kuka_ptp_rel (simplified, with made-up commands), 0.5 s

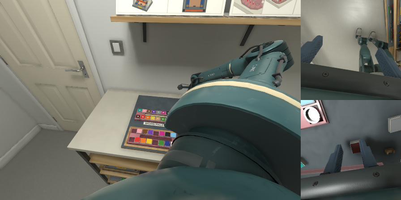R joints 49 102 -93 83 -72 48 -58, 218 -653 58, 1 0 -100, 52 -85 0, 35. L joints -5 120 15 118 121 -83 32, 347 350 357, 0 0 -100, 0 -100 0, 110. Torso joints 494. Base. Head -52 41. Camera 81 -66 590, 47 -59 -66, -78 -62 0

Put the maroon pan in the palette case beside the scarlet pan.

R: PTP_REL {A1 0.02, A2 -0.58, A3 -0.98, A4 -3.67, A5 3.06, A6 0.14, A7 -4.32}
